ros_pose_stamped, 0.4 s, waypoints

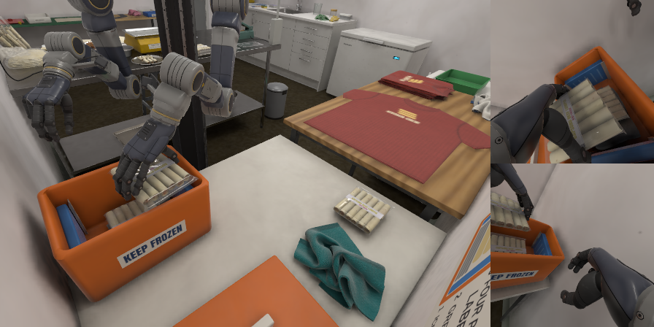R 438 -204 252, 30 0 -96, 96 -1 30, 46, tips 15 17 124, 24 77 125, 6 77 125, -10 40 66, -22 39 59. L 552 44 217, -2 1 -100, -74 67 2, 96, tips 15 22 118, 21 -115 119, 4 -115 121, -12 -116 117, -28 -104 103. Base. Camera 977 235 597, -78 5 -62, 2 100 5
right_pose: {position: {x: 0.4382, y: -0.2041, z: 0.2524}, orientation: {x: 0.702, y: 0.696, z: 0.106, w: 0.106}}
right_gripper: {position: 0.0456}
right_thumb: {thumb_x: 0.0152, thumb_y: 0.0165, thumb_z: 0.1243}
right_index: {index_x: 0.0238, index_y: 0.0772, index_z: 0.1253}
right_middle: {middle_x: 0.0064, middle_y: 0.0770, middle_z: 0.1252}
right_ring: {ring_x: -0.0100, ring_y: 0.0400, ring_z: 0.0661}
right_little: {little_x: -0.0217, little_y: 0.0395, little_z: 0.0590}
left_pose: {position: {x: 0.5518, y: 0.0436, z: 0.2170}, orientation: {x: 0.407, y: -0.913, z: -0.010, w: 0.004}}
left_gripper: {position: 0.0960}
left_thumb: {thumb_x: 0.0147, thumb_y: 0.0222, thumb_z: 0.1176}
left_index: {index_x: 0.0211, index_y: -0.1152, index_z: 0.1191}
left_middle: {middle_x: 0.0040, middle_y: -0.1146, middle_z: 0.1205}
left_ring: {ring_x: -0.0121, ring_y: -0.1160, ring_z: 0.1166}
left_little: {little_x: -0.0282, little_y: -0.1039, little_z: 0.1025}
base: {forward: 0.0000, left: 0.0000, turn_left: 0.000}

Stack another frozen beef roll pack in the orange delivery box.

right_pose: {position: {x: 0.4381, y: -0.2044, z: 0.2524}, orientation: {x: 0.702, y: 0.697, z: 0.106, w: 0.106}}
right_thumb: {thumb_x: 0.0151, thumb_y: 0.0162, thumb_z: 0.1245}
right_index: {index_x: 0.0236, index_y: 0.0774, index_z: 0.1251}
right_middle: {middle_x: 0.0065, middle_y: 0.0775, middle_z: 0.1254}
right_ring: {ring_x: -0.0100, ring_y: 0.0402, ring_z: 0.0656}
right_little: {little_x: -0.0213, little_y: 0.0397, little_z: 0.0583}
left_pose: {position: {x: 0.5593, y: -0.0126, z: 0.2129}, orientation: {x: 0.345, y: -0.938, z: -0.007, w: 0.001}}
left_thumb: {thumb_x: 0.0118, thumb_y: 0.0088, thumb_z: 0.1217}
left_index: {index_x: 0.0213, index_y: -0.1025, index_z: 0.1230}
left_middle: {middle_x: 0.0037, middle_y: -0.1095, middle_z: 0.1216}
left_ring: {ring_x: -0.0126, ring_y: -0.1136, ring_z: 0.1179}
left_little: {little_x: -0.0281, little_y: -0.1016, little_z: 0.1041}
